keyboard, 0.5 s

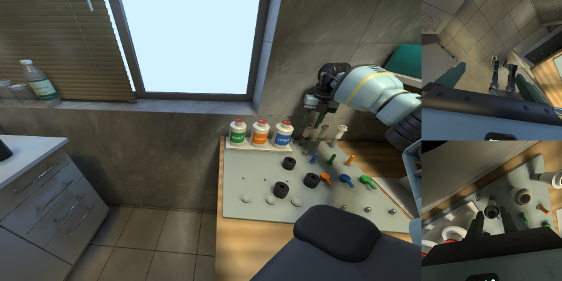R 435 329 562, 0 100 0, 94 0 -34, 36. L -321 107 -25, 0 100 0, 84 0 54, 110. Base. Head -33 36. Camera 457, 0 59 80, 100 0 0

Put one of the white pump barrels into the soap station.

R> x14
